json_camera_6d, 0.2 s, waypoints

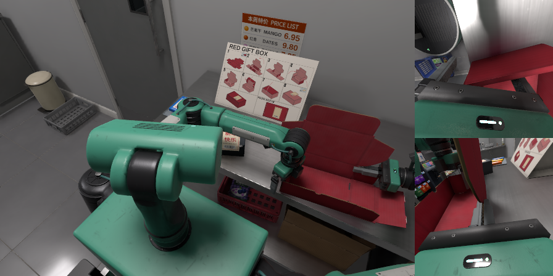R 537 110 905, -90 -17 40, 40 -68 62, 2. L 280 157 922, 5 68 73, 77 -49 41, 110. Base. Camera 828, -5 -69 -73
{"right": {"position": [0.537, 0.110, 0.905], "rotation": [-0.163, -0.717, -0.678, 0.403, -0.676, 0.617], "gripper": 0.002}, "left": {"position": [0.280, 0.157, 0.922], "rotation": [-0.637, -0.542, 0.548, 0.769, -0.493, 0.407], "gripper": 0.110}, "base": [0.000, 0.000, 0.000]}

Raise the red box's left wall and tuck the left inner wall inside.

{"right": {"position": [0.537, 0.111, 0.906], "rotation": [-0.167, -0.715, -0.679, 0.400, -0.679, 0.616], "gripper": 0.000}, "left": {"position": [0.270, 0.155, 0.928], "rotation": [-0.455, -0.623, 0.636, 0.887, -0.377, 0.266], "gripper": 0.110}, "base": [0.000, 0.000, 0.000]}
